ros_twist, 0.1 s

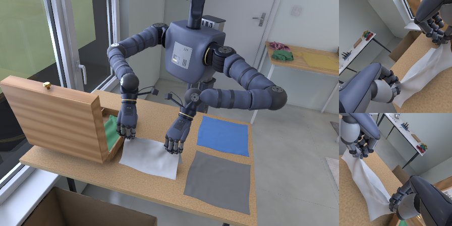R 591 175 927, 0 0 -100, 67 74 0, 0, tips 15 35 123, 21 46 124, 4 45 124, -13 47 122, -28 49 109. L 510 328 923, -1 0 -100, -97 -22 1, 0, tips 16 -44 123, 22 -57 125, 4 -54 124, -13 -51 122, -27 -52 109. Base. Camera 1035 744 1569, -62 -53 -58, -70 71 9

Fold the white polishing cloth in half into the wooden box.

right_twist: {linear: {x: -0.022, y: -0.015, z: 0.048}, angular: {x: 0.00, y: -0.01, z: -0.09}}
right_gripper: {position: 0.000}
right_thumb: {thumb_x: 0.000, thumb_y: 0.000, thumb_z: 0.000}
right_index: {index_x: 0.000, index_y: 0.000, index_z: 0.000}
right_middle: {middle_x: 0.000, middle_y: 0.000, middle_z: 0.000}
right_ring: {ring_x: 0.000, ring_y: 0.000, ring_z: 0.000}
right_little: {little_x: 0.000, little_y: 0.000, little_z: 0.000}
left_twist: {linear: {x: -0.003, y: -0.002, z: 0.060}, angular: {x: 0.00, y: 0.00, z: -0.10}}
left_gripper: {position: 0.000}
left_thumb: {thumb_x: 0.000, thumb_y: 0.000, thumb_z: 0.000}
left_index: {index_x: 0.000, index_y: 0.000, index_z: 0.000}
left_middle: {middle_x: 0.000, middle_y: 0.000, middle_z: 0.000}
left_ring: {ring_x: 0.000, ring_y: 0.000, ring_z: 0.000}
left_little: {little_x: 0.000, little_y: 0.000, little_z: 0.000}
cmd_vel: {linear: {x: 0.000, y: 0.000}, angular: {z: 0.00}}
